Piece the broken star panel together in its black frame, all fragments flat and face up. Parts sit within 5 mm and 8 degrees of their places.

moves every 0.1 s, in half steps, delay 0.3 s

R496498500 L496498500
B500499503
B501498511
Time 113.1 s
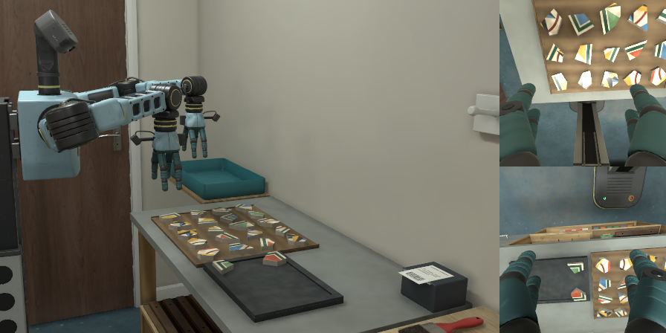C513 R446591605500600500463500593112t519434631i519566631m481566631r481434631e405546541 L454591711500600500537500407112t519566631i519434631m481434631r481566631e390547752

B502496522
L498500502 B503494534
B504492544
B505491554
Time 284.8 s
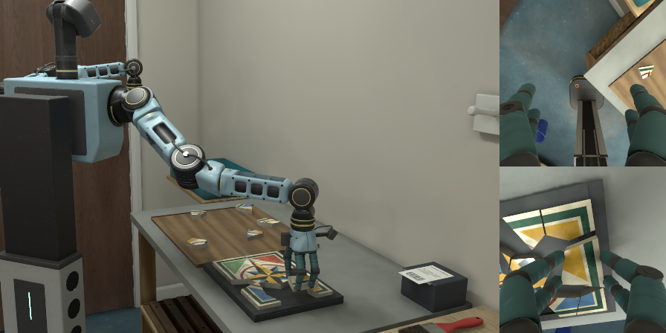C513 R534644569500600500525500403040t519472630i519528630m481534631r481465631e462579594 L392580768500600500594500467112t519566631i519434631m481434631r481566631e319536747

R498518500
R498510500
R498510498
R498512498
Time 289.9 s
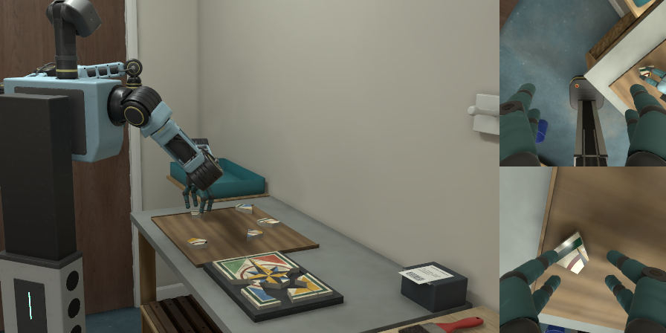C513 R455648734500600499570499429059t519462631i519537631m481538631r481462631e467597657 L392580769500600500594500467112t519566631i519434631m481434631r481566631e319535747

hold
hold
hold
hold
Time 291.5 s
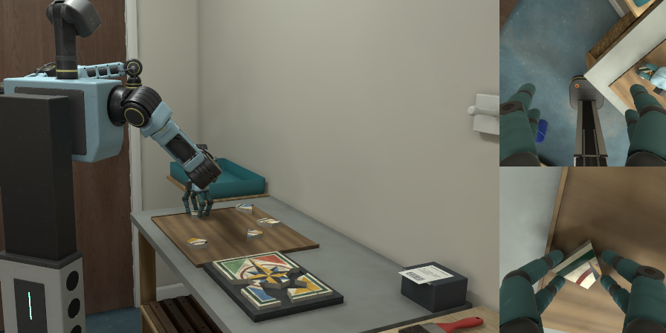C513 R455654737500600500570500429043t519470631i519529631m481530631r481470631e465597661 L392580768500600500594500467112t519566631i519434631m481434631r481566631e319535747

Rt500499500
Rt500505500i500495500m500495500r500505500
Rt500505500m500496500r500505500
Rt500505500i500495500m500495500
Rt500505500i500495500m500496500r500505500
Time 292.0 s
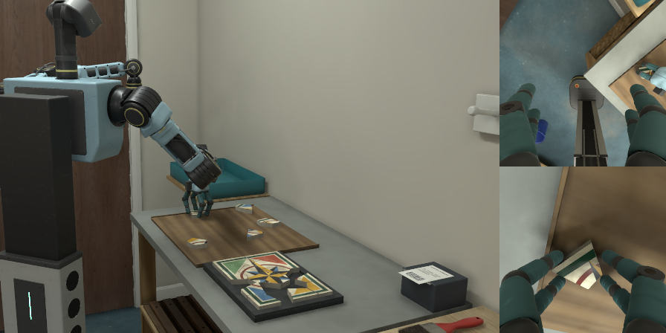C513 R455654737500600500570500429046t519469631i519531631m481531631r481468631e465597661 L392580768500600500594500467112t519566631i519434631m481434631r481566631e319535747

Rt500505500i500495500m500495500r500505500
Rt500499500m500501500r500505500
Rt500503499i500494498m500494499r500505499
Rt500507498i500488496m500487497r500511497
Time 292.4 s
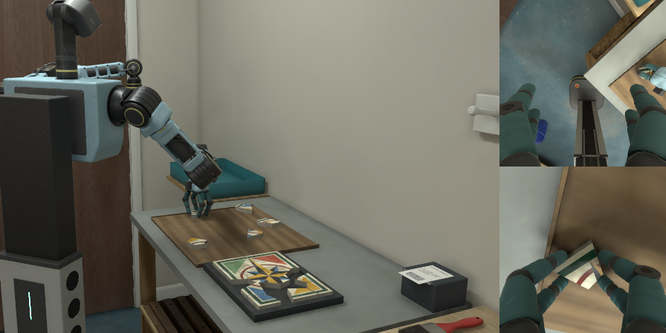C513 R455654737500600500570500429036t519474631i519526631m481527631r481473631e465597661 L392580768500600500594500467112t519566631i519434631m481434631r481566631e319535747

Rt500510498i500486496m500485496r500513496
Rt500507498i500490497m500489497r500510497
R498488498
R498468498i500490497r500510497
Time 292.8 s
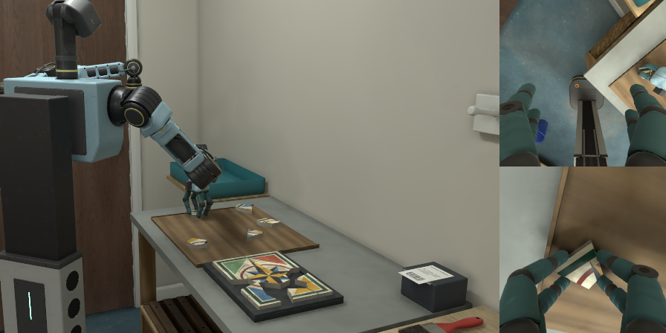C513 R455654737500600500570500429031t519476631i519523631m481525631r481475631e465597661 L392580768500600500594500467112t519566631i519434631m481434631r481566631e319535747

R499456494500506500500
R502454486500516500500t499507498i500489497r500511497
R506464469500534500500i500488497m500488497
R512474450500556500500t499509498i500487496m500487496r500513496e521496457
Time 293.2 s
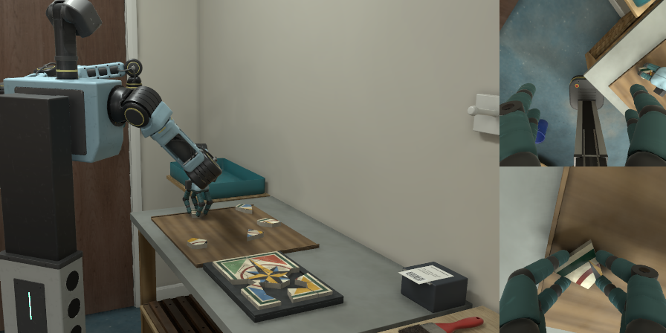C513 R454653737500600500570500429030t519476630i519523631m481524631r481476631e465597661 L392580768500600500594500467112t519566631i519434631m481434631r481566631e319535747

R519484425500574500500i500486495m500485495r500514495e526496434
R527492404500584500500
R531498388498586500500r500514496
R534500377498588500500i500486496m500486496
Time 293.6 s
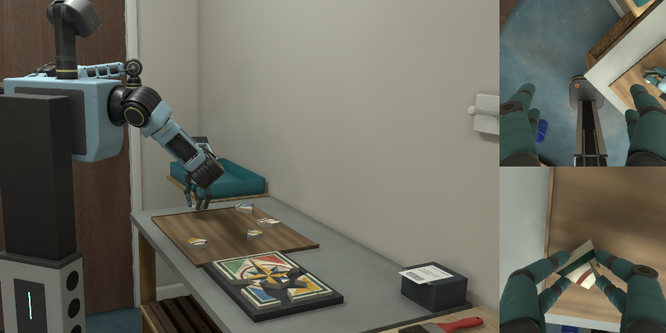C513 R456646733500600500557500418030t519477630i519523631m481524631r481476631e468596657 L392580768500600500594500467112t519566631i519434631m481434631r481566631e319535747

R535500373498588500500e516478377
R535500371498590500500e507470374
R535500371498590500500e499462373
R535500371498590500500e487460375
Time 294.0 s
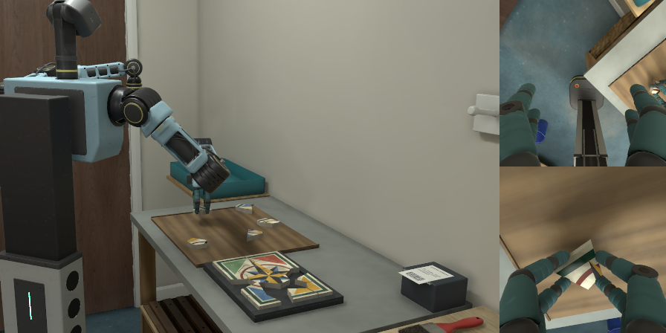C513 R461645716500600501511501401030t519476631i519522630m481524630r481476630e473595640 L392579768500600500594500467112t519566631i519434631m481434631r481566631e319535747

R535500371498590500500e467464377
R533500373498588500500e443476380
R535500371498590500500
R535500371498590498500e395500396
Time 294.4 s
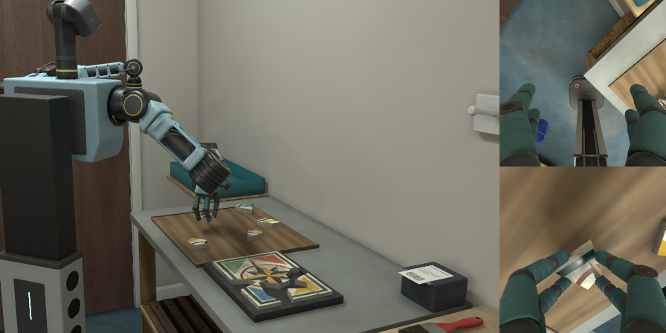C513 R467645694500600501460501408030t519476631i519522631m481524630r481476630e473589617 L392579768500600500594500467112t519566631i519434631m481434631r481566631e319535747

R537500369496590498500e381504409
R537500367496590498500
R537500367496590498500
R537500367496590498500e382500456
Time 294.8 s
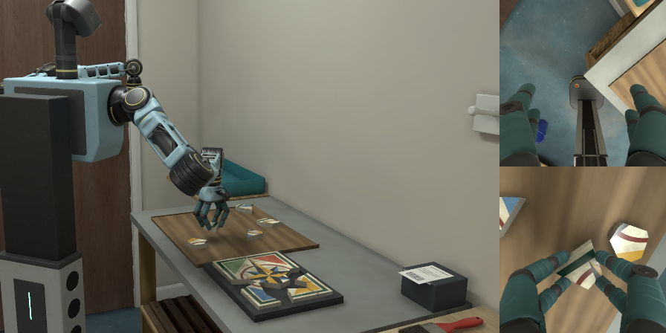C513 R472645674499600502420500440030t519476631i519522631m481524630r481476630e461585597 L392580768500600500594500467112t519566631i519434631m481434631r481566631e319535747

R537500369498590498500e379518480
R537500369498590500500e383530500
R535502367498590500500e402526510
R533502367498590500500
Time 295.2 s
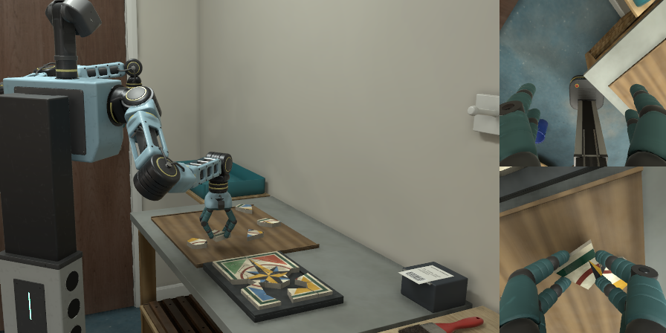C513 R479645652500600501401500489030t519476631i519522631m481524630r481476630e440585586 L392580768500600500594500467112t519566631i519434631m481434631r481566631e319535747

R533502369498590500500
R533502369498590500500
R533502369498590500500
R531502369498590500500
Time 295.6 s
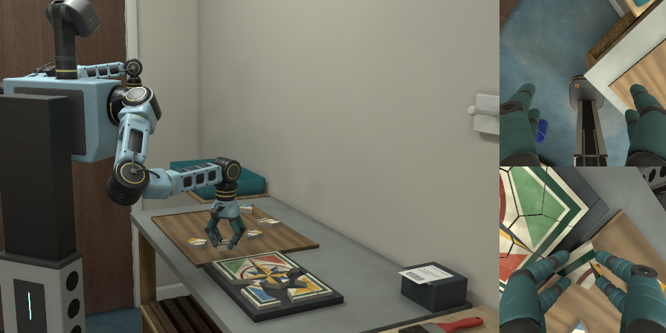C513 R485645630500600501408499540030t519476631i519522631m481524630r481476630e423589586 L392579768500600500594500467112t519566631i519434631m481434631r481566631e319535747

R531502371498590500500
R531502373498590500500
R528506382498590500500
R524510398498588500500
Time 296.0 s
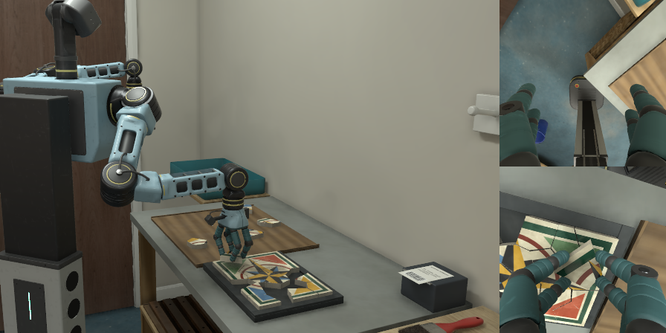C513 R491645609500600501441499580030t519476631i519522631m481524630r481476630e418590587 L392580768500600500594500467112t519566631i519434631m481434631r481566631e319535747

R517512421498578500500
R512512444498560500500
R504510465500538498500
R500506482500520498500
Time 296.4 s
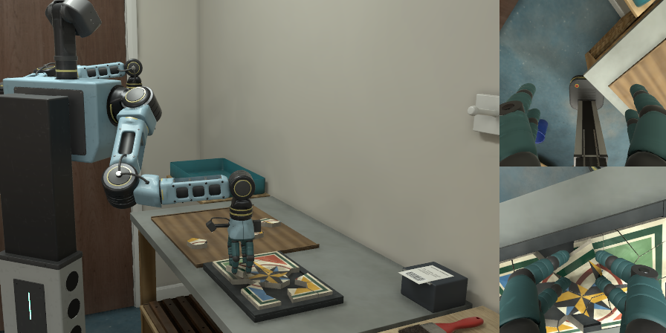C513 R497646589500600501489499599030t519476631i519522631m481524630r481476630e420592588 L392580768500600500594500467112t519566631i519434631m481434631r481566631e319535747

hold
hold
hold
hold
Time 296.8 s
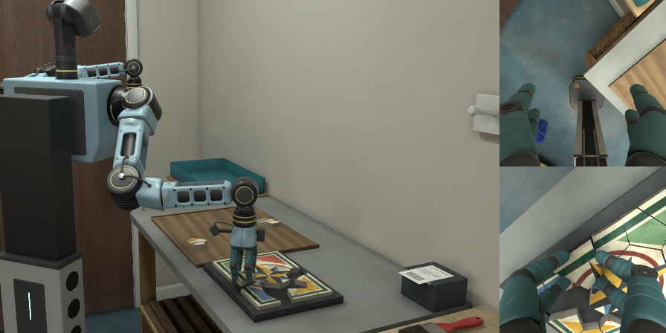C513 R499647582500600500517500599030t519476631i519522631m481524630r481476630e422593589 L392580768500600500594500467112t519566631i519434631m481434631r481566631e319535747

hold
R496498498
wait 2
R496502500
R496504502
R496506502
R496506502
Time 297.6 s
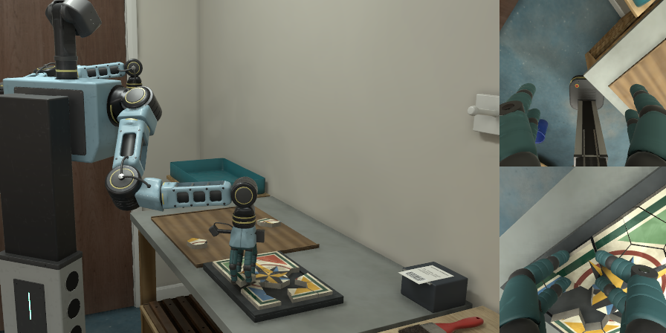C513 R499648582500600500518500598030t519476631i519522631m481524630r481476630e422593589 L392580768500600500594500467112t519566631i519434631m481434631r481566631e319535747

R496506500
R496508500
R500506500
R502504500
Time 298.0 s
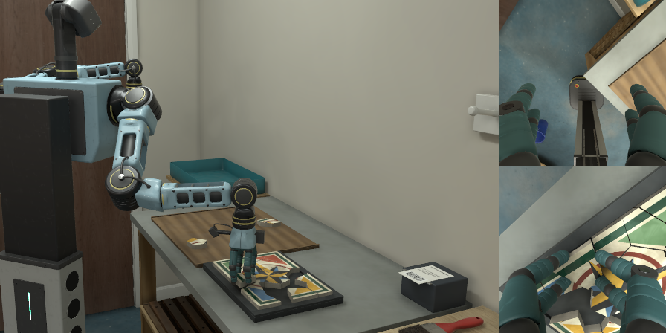C513 R498649582500600500518500598030t519476631i519522631m481524630r481476630e422593590 L392580768500600500594500467112t519566631i519434631m481434631r481566631e319535747

R502502500
hold
hold
hold
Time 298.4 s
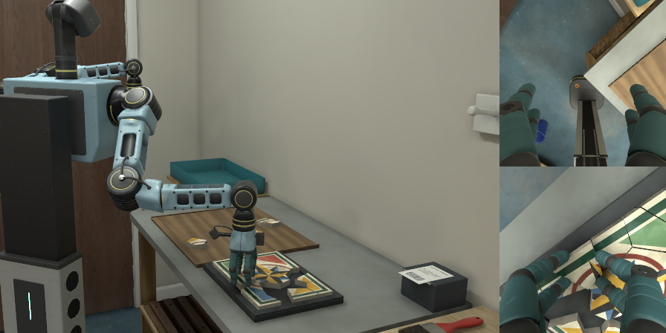C513 R499650582500600500518500598030t519476631i519522631m481524630r481476630e422594590 L392580768500600500594500467112t519566631i519434631m481434631r481566631e319535747

hold
R500498500
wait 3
Rt500507498i501490497m501489497r501511497
R498496498t500502499i500497499m500496499r500504499
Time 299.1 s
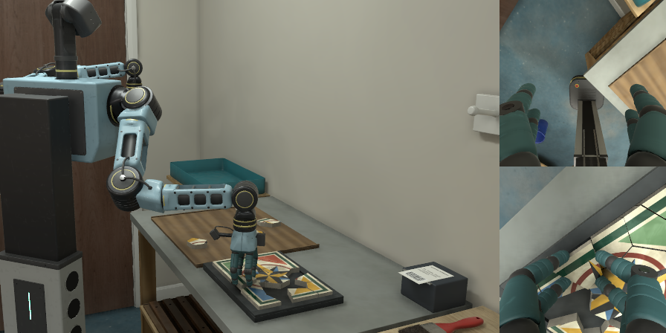C513 R499650583500600500518500598030t519476631i519522631m481524630r481476630e423594590 L392580768500600500594500467112t519566631i519434631m481434631r481566631e319535747

R498494498t500499500i500501500m500501500r500499500
R496492500t500497500i500503500m500503500r500497500
R496488515500494500500t500495500i500505500m500505500r500495500
R496484533500484500500t499489500i500512500m500511500r500489500
R496484569500468500500t499490500i500510500m500509500r500490500e499506506
R496486601500454500500t499494500r500493500e501510510
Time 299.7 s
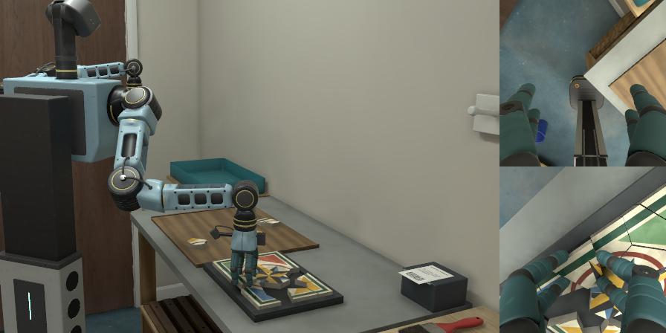C513 R499650583500600500518500598033t519475631i519524631m481526631r481475631e423594590 L392580768500600500594500467112t519566631i519434631m481434631r481566631e319535747

R496486635500442500500
R496482656500436500500r500499500
R496478670502432500500
R494472674502430502500
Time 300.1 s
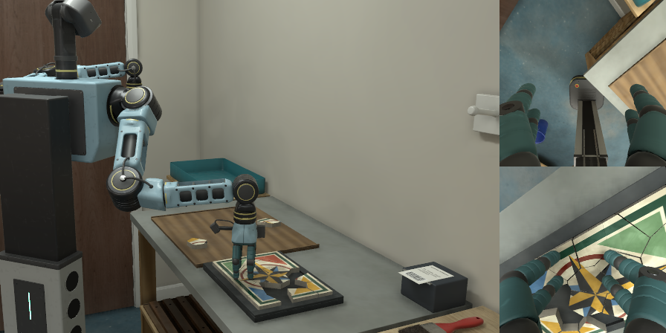C513 R499647592500600500503500600054t518464631i519534631m481534631r481465631e422594590 L392579768500600500594500467112t519566631i519434631m481434631r481566631e319535747

R494468672502428502500e577494505
R494466672502428502500e598486509
R496464672502428500500e620472510
R494462672502428502500e632470529
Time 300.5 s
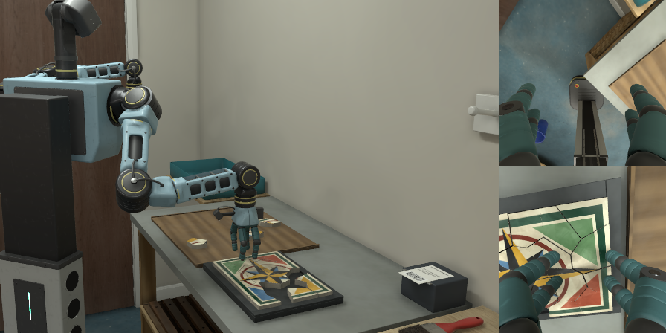C513 R499644620500600499465501594055t518464631i519535631m481535631r481464631e428596592 L392580768500600500594500467112t519566631i519434631m481434631r481566631e319535747

R494460672502428500500e646456543
R494458672502430502500e649452565
R494458674502430502500
R494458672504430502500
